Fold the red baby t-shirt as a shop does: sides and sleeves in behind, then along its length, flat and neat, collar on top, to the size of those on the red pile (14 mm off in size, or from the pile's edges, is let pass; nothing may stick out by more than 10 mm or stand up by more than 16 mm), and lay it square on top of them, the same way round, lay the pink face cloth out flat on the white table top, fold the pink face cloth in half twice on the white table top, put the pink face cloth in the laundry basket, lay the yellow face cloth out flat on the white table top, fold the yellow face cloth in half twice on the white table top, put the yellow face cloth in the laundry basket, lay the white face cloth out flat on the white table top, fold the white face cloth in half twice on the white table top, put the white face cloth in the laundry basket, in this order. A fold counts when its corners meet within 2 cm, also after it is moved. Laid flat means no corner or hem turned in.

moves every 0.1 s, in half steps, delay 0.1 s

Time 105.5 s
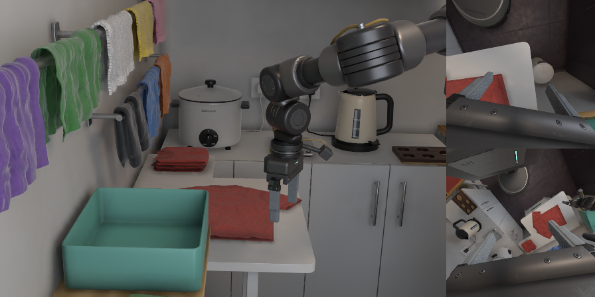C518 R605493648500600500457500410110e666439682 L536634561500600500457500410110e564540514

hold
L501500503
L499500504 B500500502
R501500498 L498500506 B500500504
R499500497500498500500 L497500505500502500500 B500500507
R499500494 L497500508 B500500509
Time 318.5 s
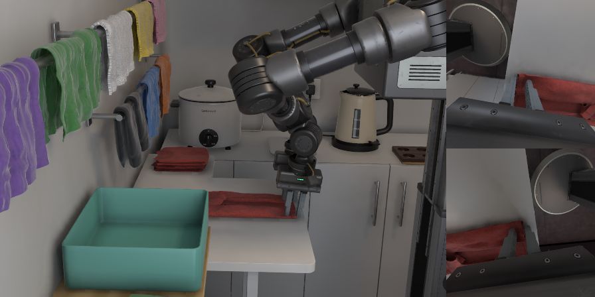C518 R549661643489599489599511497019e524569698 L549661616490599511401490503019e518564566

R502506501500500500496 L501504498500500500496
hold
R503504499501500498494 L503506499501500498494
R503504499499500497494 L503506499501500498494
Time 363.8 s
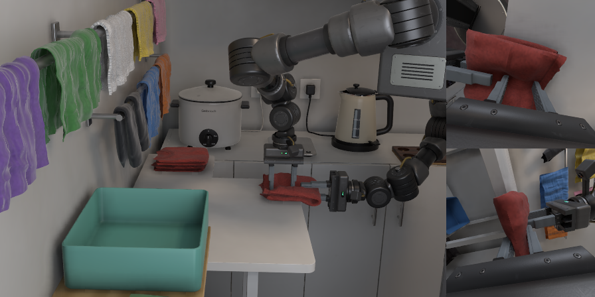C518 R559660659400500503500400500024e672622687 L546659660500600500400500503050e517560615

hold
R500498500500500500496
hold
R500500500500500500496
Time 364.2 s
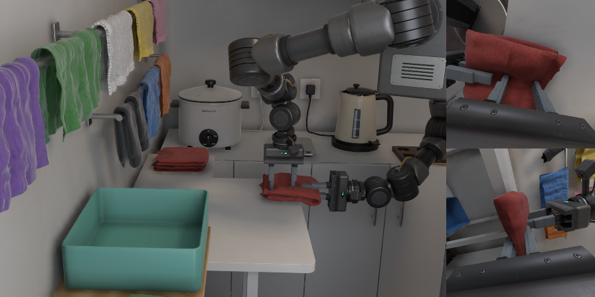C518 R559660659400500503500400500016e672622687 L546659660500600500400500503050e517560615

hold
R500500500500500500497
hold
R500500500500500500497
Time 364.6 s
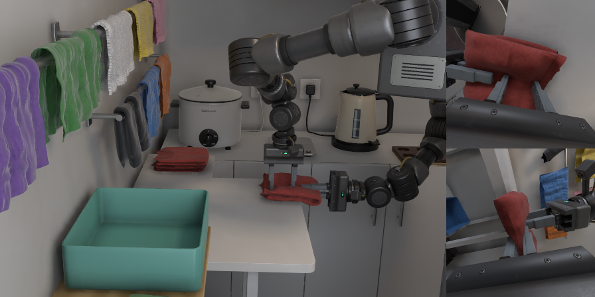C518 R559660659400500503500400500010e672622687 L546659660500600500400500503050e517560615

hold
hold
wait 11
L498478499
L498452499
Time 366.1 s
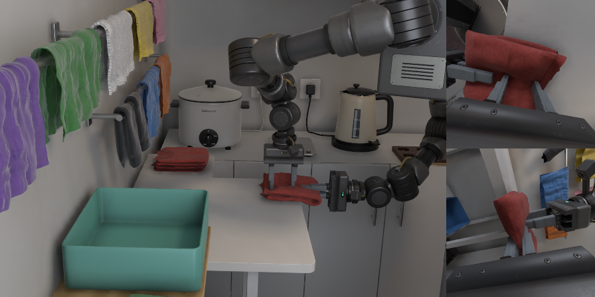C518 R559660659400500503500400500007e672622687 L546659659500600500400500503050e517560615

L497436501
L498438496
R500496500499500497500 L489452470502502501500
R500492500500500493500 L480466445503504499500e466468444
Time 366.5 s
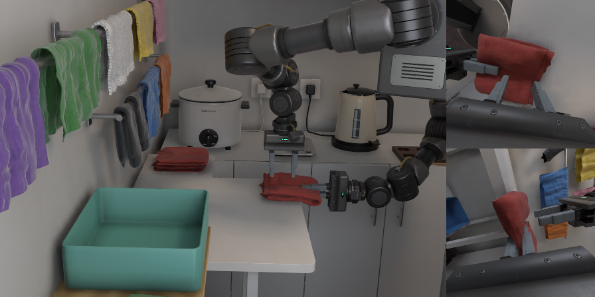C518 R559660659400500503500400500007e672622687 L546648659500600500400500503050e515553614

R500490500501500491500 L474478426504506498500
R498490499501500491500 L472478422506506499500
R500490500498500492500 L473480423504506501500
R500490500498500492500 L474478426504504501500
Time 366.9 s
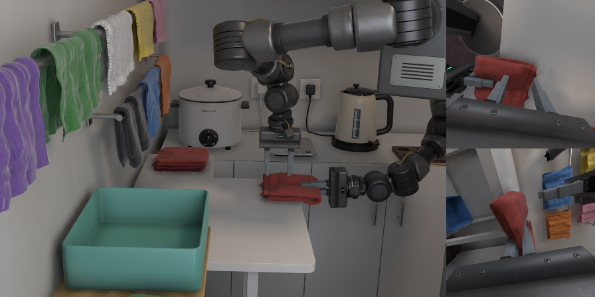C518 R559658659400506503494400500007e673622689 L541643645500600504400500507050e508548601

R502490501500500493500 L475478427504504501500
R500490500500500493500e502500511 L474478426506504499500
R500490500500500493500 L473480423504506501500e485478402
R497488501500502490500 L473480427504506501504e490476403
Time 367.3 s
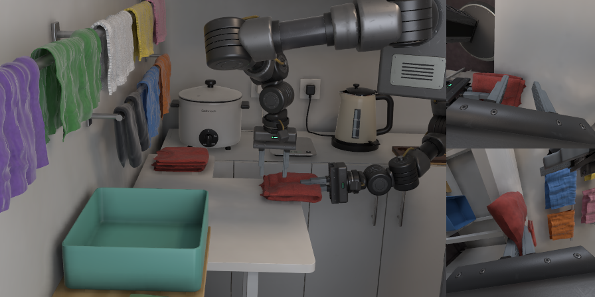C518 R559656659401511503489401500007e675622690 L536639631500600507400499510050e504545583

R494478501500502486500 L474484436506506499500e497480406
R490468500499500480500 L474488446507508500507
R490462500499500477500 L473492452509508501500
R488460499499500477500 L473492452509508501503
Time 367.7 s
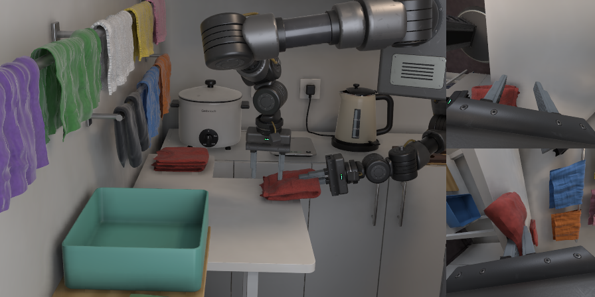C518 R558651660402522503478402500007e675621692 L531636618500599512401499514057e503541565

R488460499499500477500 L473492452509508501500
R487460501499500477500 L474492453507508500500
R488458504499498480500 L484494470504506501500
R487456505499498487500 L494496488
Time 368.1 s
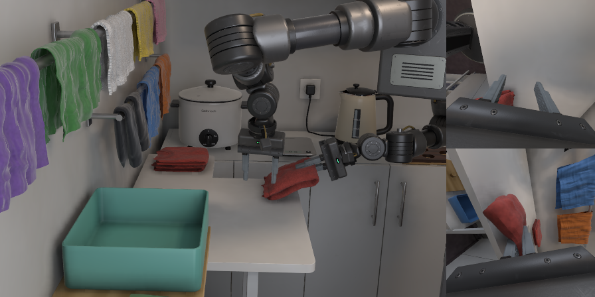C518 R556643659407536503464407501007e675622690 L525634609500599517402497519060e506540547

R485454507500496490500
R484452509500496493500e476506493
R485452507500496493500e472506491
R485456504500498493500
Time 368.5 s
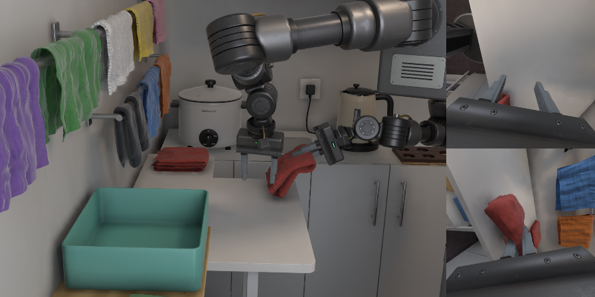C518 R553634661409542501458409500007e671622688 L525634609500599517402497520060e507540544

R492470502
R497488501499500497500
R500498500
hold
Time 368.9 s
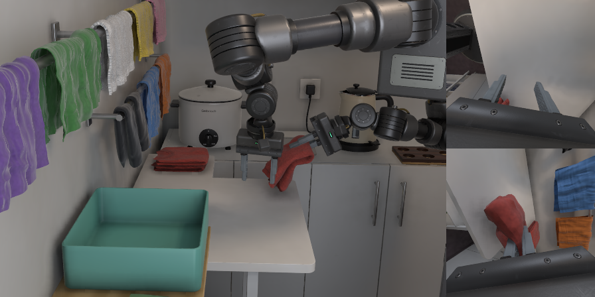C518 R551630661411545500455411500007e668623685 L525634609500598517402497520060e507540544

hold
R500500500
hold
hold
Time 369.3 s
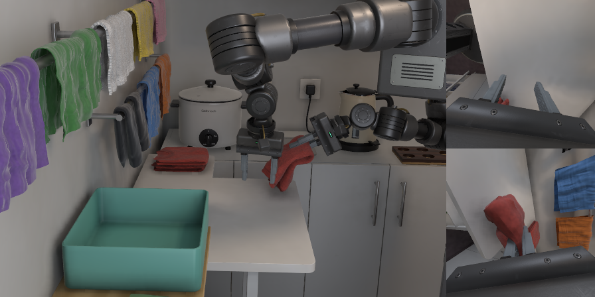C518 R551630661411545500455411500007e668623685 L525634609500599517402497520060e506540544

hold
hold
hold
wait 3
R489494516501498498500
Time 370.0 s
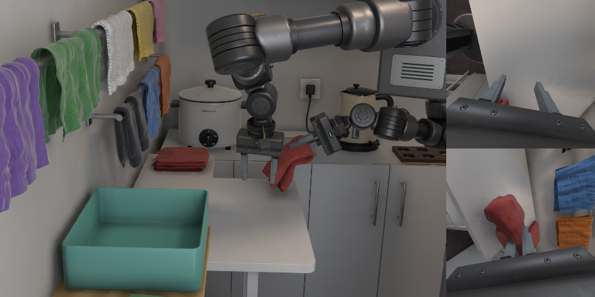C518 R551630661411545500455411500007e668623685 L525634609500599517402497520060e506540544

R477490533
R469486544499496497500
R469488544
R463490553500498493500
